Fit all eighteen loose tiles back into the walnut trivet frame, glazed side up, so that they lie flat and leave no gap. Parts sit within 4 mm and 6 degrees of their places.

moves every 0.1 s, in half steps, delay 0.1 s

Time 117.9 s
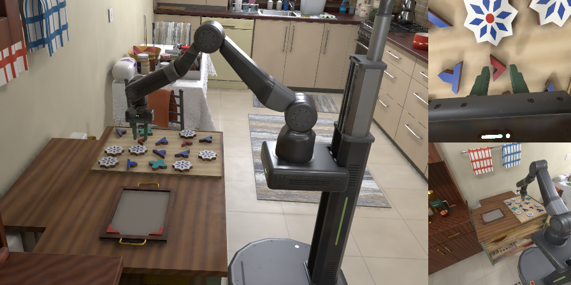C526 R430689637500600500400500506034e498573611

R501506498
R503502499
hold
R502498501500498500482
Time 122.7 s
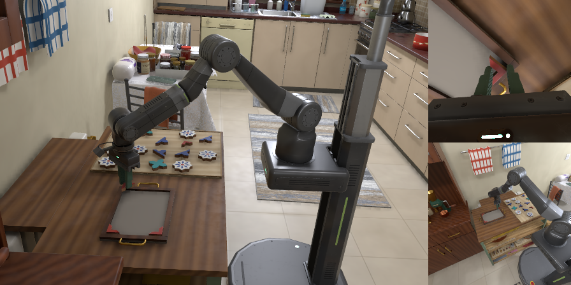C526 R432686542501600500428501570024e506573560

hold
R501506503
R501514503
R501518503
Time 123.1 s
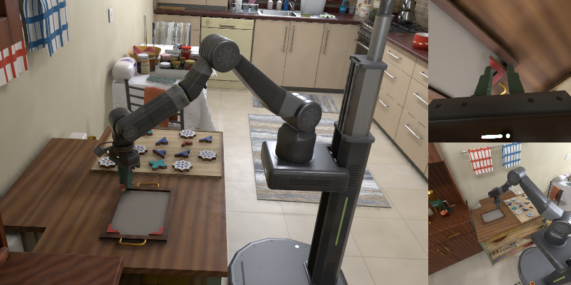C526 R432687542501600500429501570024e505574560

R501514503501500503500
R499510504
R499506504
R498502503
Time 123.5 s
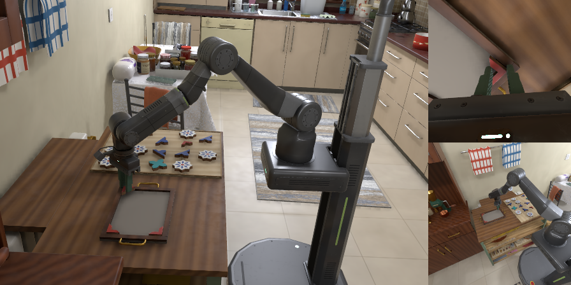C526 R432690542500600500429500570024e504576560

hold
R501500503
R501500503500500500510
R501500503500500500507
hold
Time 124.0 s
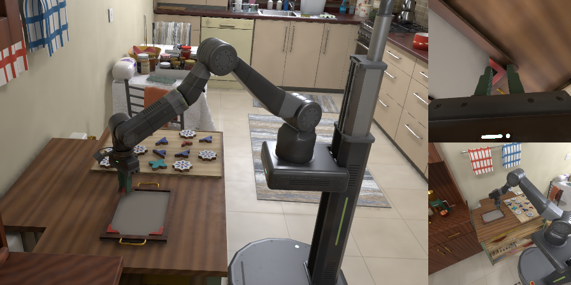C526 R432690542500600500429500570024e504576560

hold
hold
hold
hold
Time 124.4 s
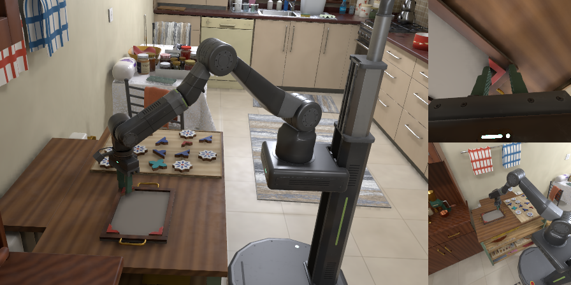C526 R432691543500600500429500570031e504576560

hold
R502478501
R504462508
R519460537500502500500
R534472568500506500503
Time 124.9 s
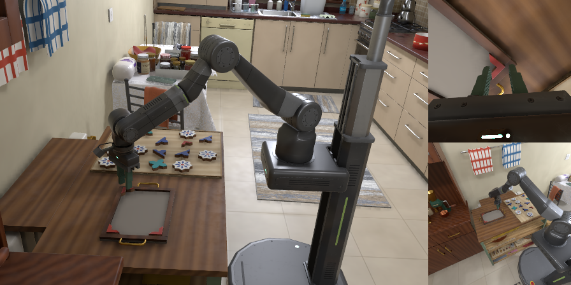C526 R433685545500600500429500571031e506572562

R543482588500508500500
R546488593500508500500
R548492594500506500500
R548494594500506500500
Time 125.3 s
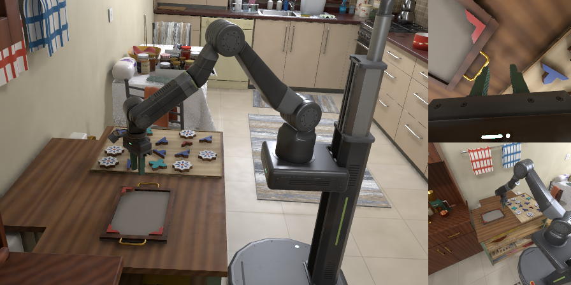C526 R442682565500600500433500574034e511561572

R547494596500508500500
R547496596500508500500
R547498596500508500500
R548498594501508498500
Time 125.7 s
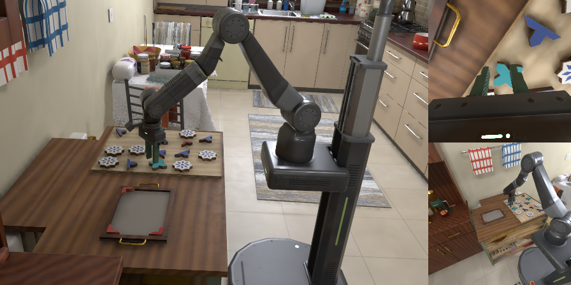C526 R452682585499600500438500578034e515554583

R548498594501508498500
R548500594500506500500
R547500596502508501500
R547502596502508501500
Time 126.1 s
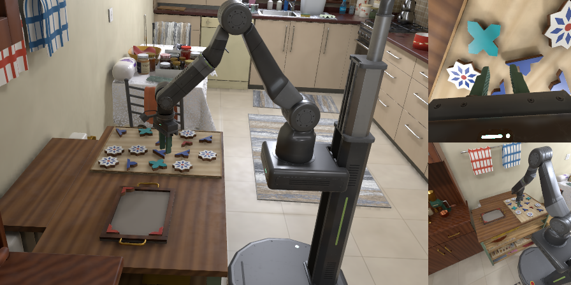C526 R462682606499600500442500582034e518550594

R548504594501508498500
R546504593501506498500
R546506590500506500500
R545510585502508501500
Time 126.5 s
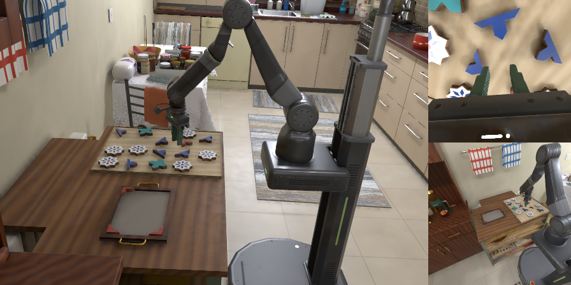C526 R472683626500600499446500584034e521548606

R536514569502508501500
R524516547500506500500
R513510523501504498500
hold
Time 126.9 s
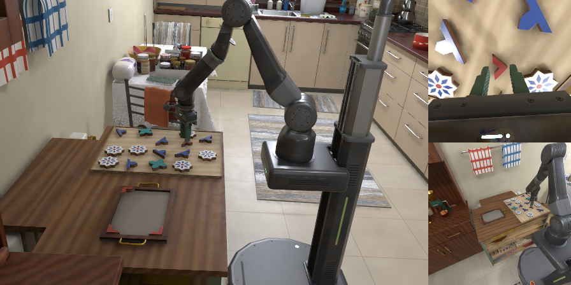C526 R478686637500600500450500587034e521549612

hold
hold
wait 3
R501500498
hold
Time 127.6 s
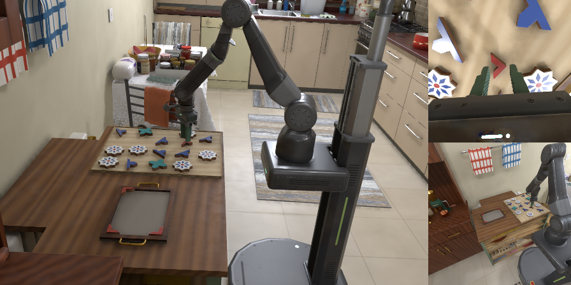C526 R478686637500600500450500587034e520549612

R501498498
hold
hold
R503506499
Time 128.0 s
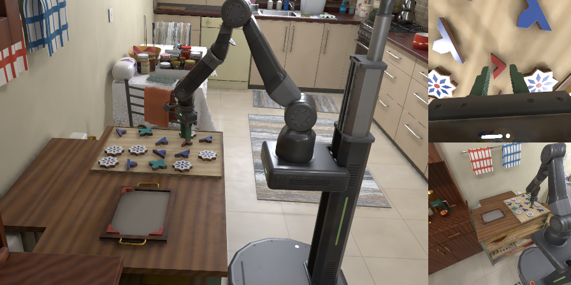C526 R478686637500600500450500587034e521549612

R503514499
R503518499
R503516499
R503510499
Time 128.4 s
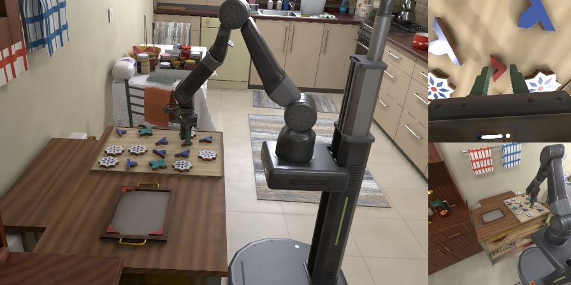C526 R478690637500600500450500587034e518551612

R500506500499500502500
hold
hold
hold
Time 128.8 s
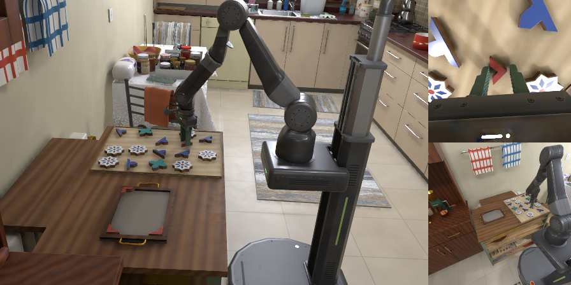C526 R478691637500600500451500587034e517552613

R503498499500500500482
hold
hold
hold
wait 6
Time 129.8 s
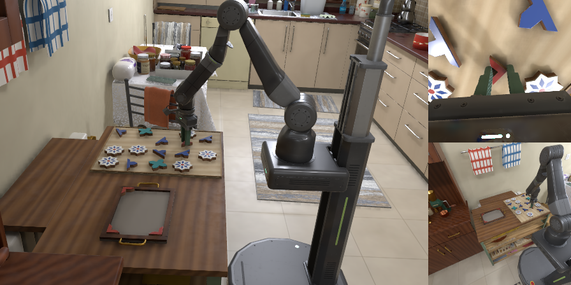C526 R478691637500600500451500587024e518552613

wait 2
R502478497500502500500
R501460488500506500500
R497464457502518501500
R492480421500530500500
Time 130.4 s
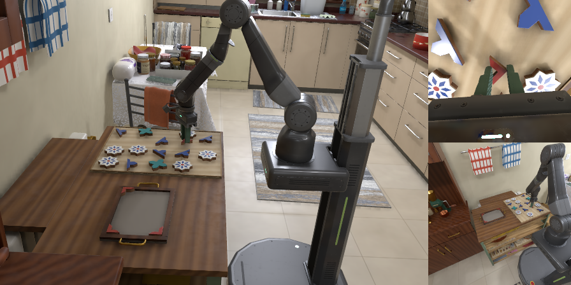C526 R477685635499600500454500589024e522548610

R490490400500536500500
R488494394500538500500
R490496392499538502500
R490496392497538501500
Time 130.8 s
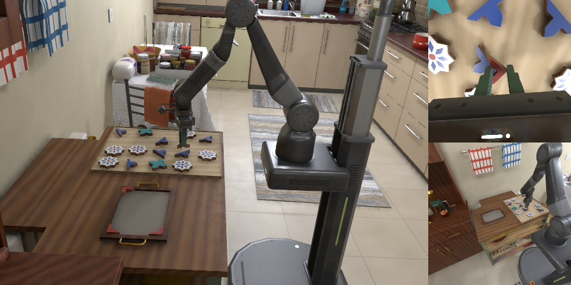C526 R475684614500600501479499598024e523547596

R491496394497538501500
R491498394498538499500
R490498392498538499500
R490498392499538502500
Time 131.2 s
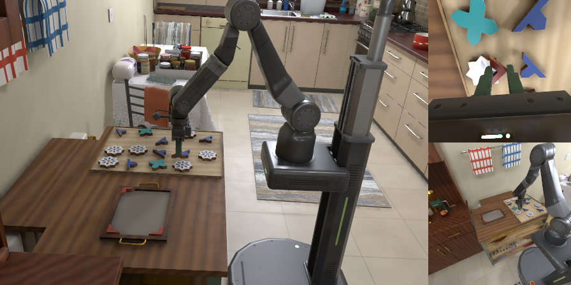C526 R472683590500600500508500600024e524548584

R490500395499538502500
R490500395499538502500
R488502394497538501500
R490502395497538501500
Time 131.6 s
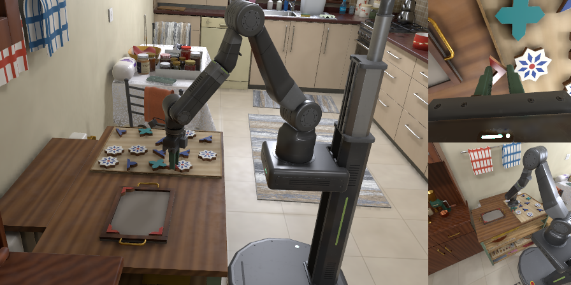C526 R470684567499600501535500594024e524550571

R490502400498538499500
R492502406500538500500
R494504426499538502500
R497506450497534501500
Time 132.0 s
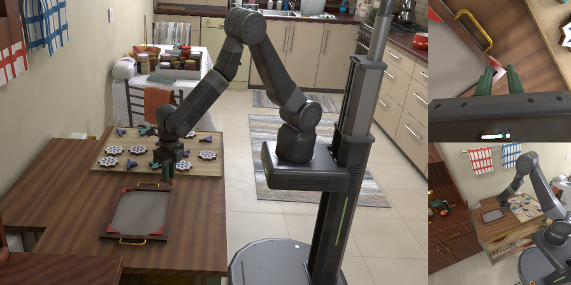C526 R468684546499600501560500580024e525554561

R499504476497522501500
hold
R502498501
hold
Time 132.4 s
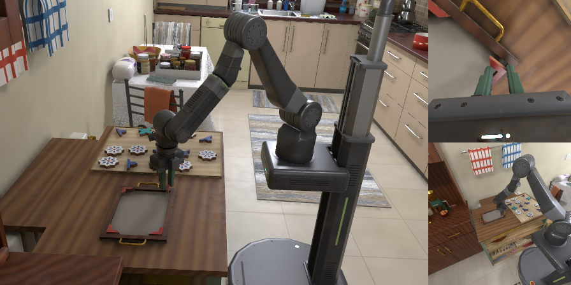C526 R467685541499600500571501571024e524556559

hold
hold
R502498504
R501498506
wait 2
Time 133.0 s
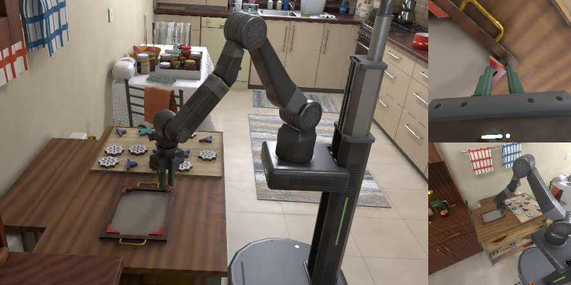C526 R467685541499600500570501571024e524555559

hold
R502506501
R502516501
R502520501
R503516502500500500500
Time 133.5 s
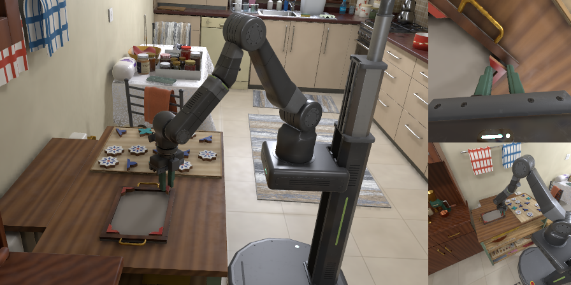C526 R467688541499600500570501571024e523557558

R504510505
R504506505
R504502505
R505500503
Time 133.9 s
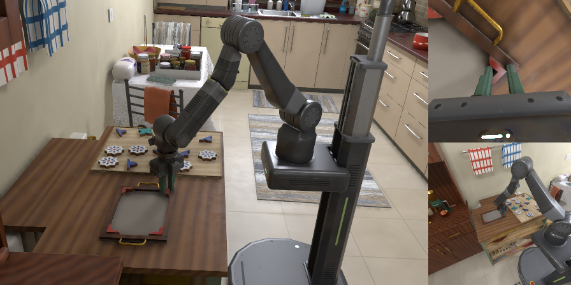C526 R467690542499600500570500571024e522558558

hold
R503500502500500500510
R503500502500500500507
hold
hold
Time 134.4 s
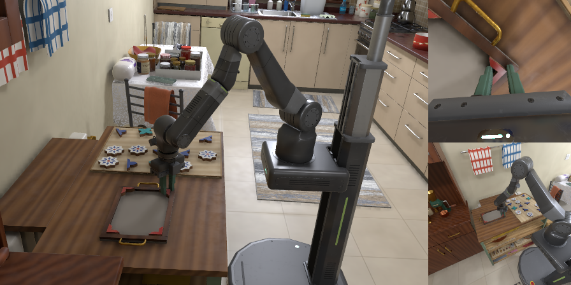C526 R468690542499600500571501571024e522558558

hold
hold
hold
hold
R501478503
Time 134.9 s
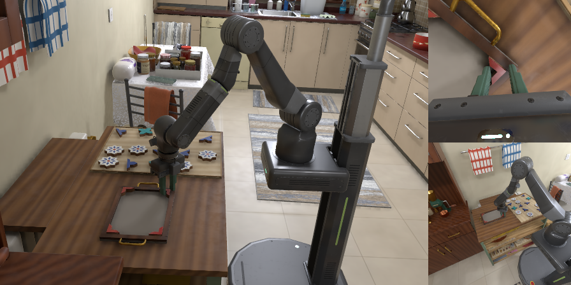C526 R468691542499600500570500571031e522558558

R499460509
R495460540
R489470574500500500516
R484480597
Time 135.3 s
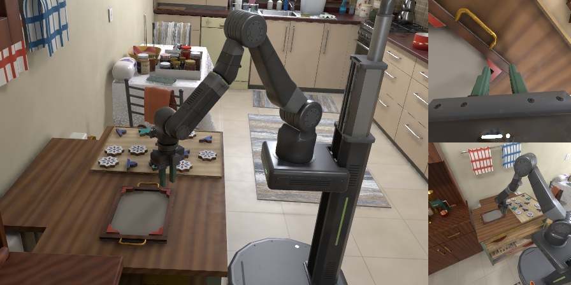C526 R466683550499600500570501571031e524553564

R484488604500502500500
R484494607
R483494606
R483496606
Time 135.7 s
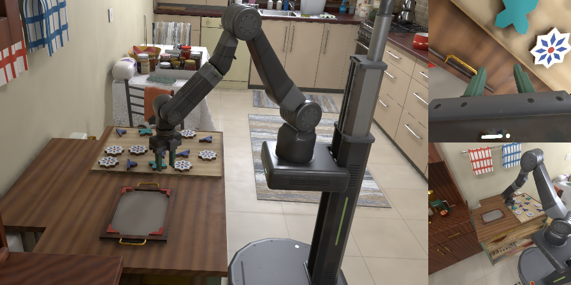C526 R462682573499600500571501570047e521551577

R483500606
R484502604
R484504604
R485506603500502500500
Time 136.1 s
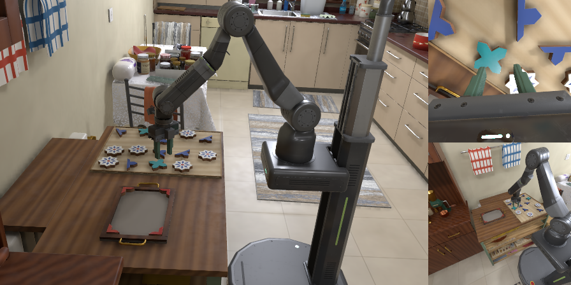C526 R458682595499600500571501570047e517552589

R485510595
R488516576
R494518553
R497512527
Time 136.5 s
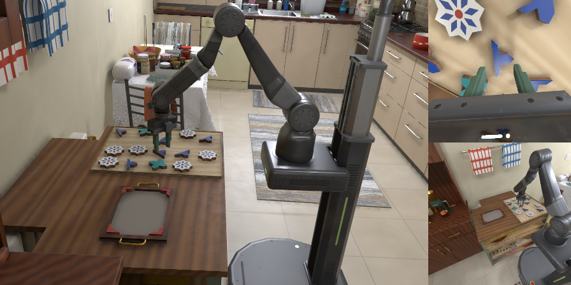C526 R455686612500600499572501570047e513555598

hold
hold
R503498499
hold
hold
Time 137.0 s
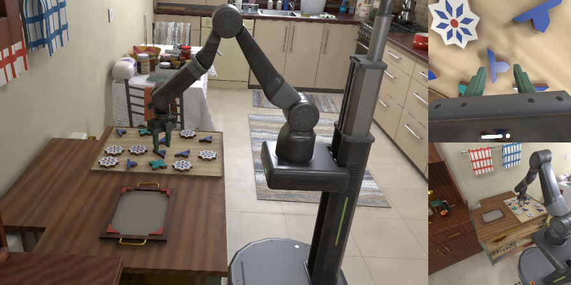C526 R455686613500600500572501570047e512555598

hold
R501498498
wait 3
R503508499
R504516501
R502518501501502498500
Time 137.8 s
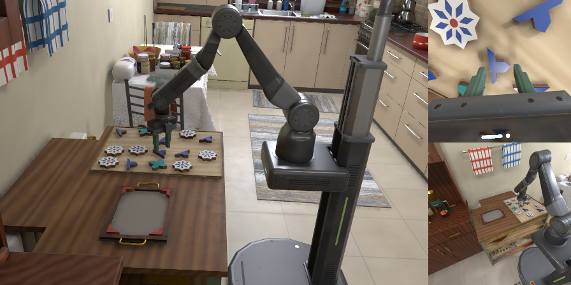C526 R455688613500600500572501570047e511556598

R502514501
R503510499
R503506499
hold
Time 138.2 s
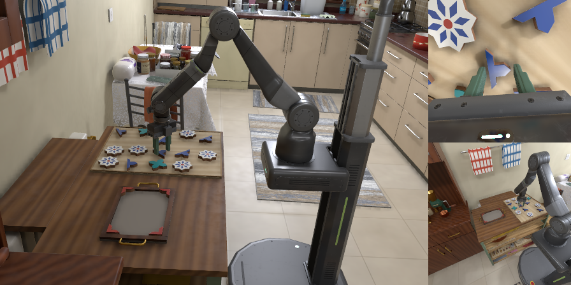C526 R455691613500600500572500569047e509558598

hold
R502498501499500502482
hold
hold
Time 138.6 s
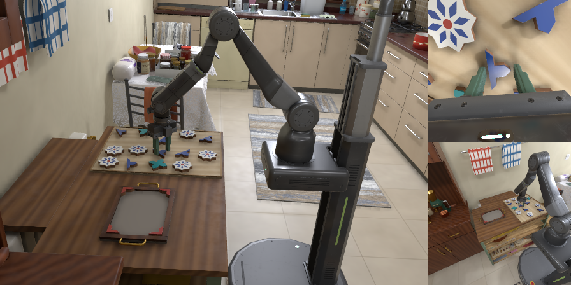C526 R455691613500600500572500569047e510558598

R501500498
hold
hold
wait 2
R501480498500498500500
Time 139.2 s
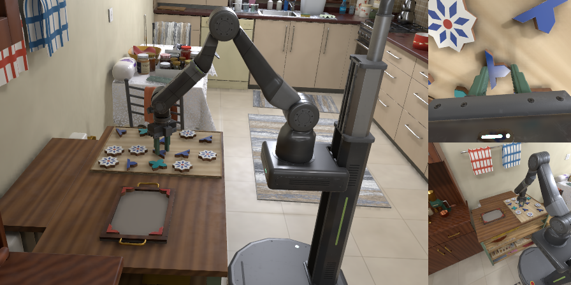C526 R455691613500600500572500569038e509558598

R502462489
R501464455500492500500
R497478417500484500500
R495490396500480500500
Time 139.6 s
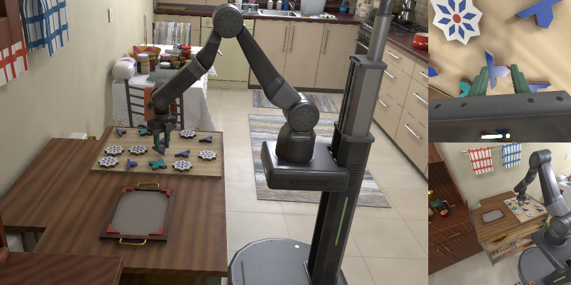C526 R455685607500600500569500572038e513555593

R495492391500482500500
R496494390500482500500
R496496390500482500500
R496496390498480499500
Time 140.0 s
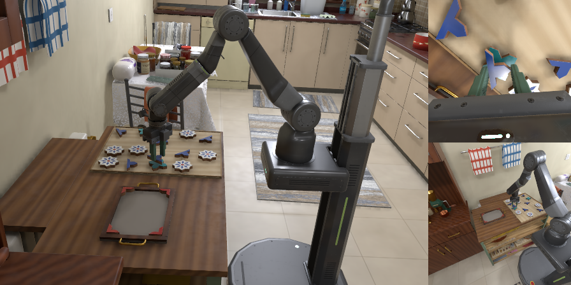C526 R454683583500600501558499581038e515555580

R496496390497480501500
R496498390499482502500
R496498390499482502500
R495498391498480499500
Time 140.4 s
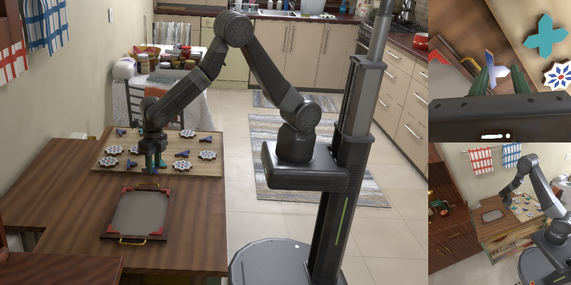C526 R453683559500600501546500589038e516558567

R495498391498480499500
R495498391499482502500
R498500391499482502500
R497500392500482500500
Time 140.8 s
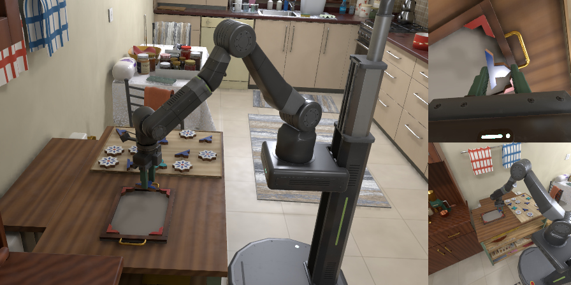C526 R451683535500600500533500594038e517564555

R495500391498482499500
R495500391497480501500
R497500392499480502500
R497502395500482500500
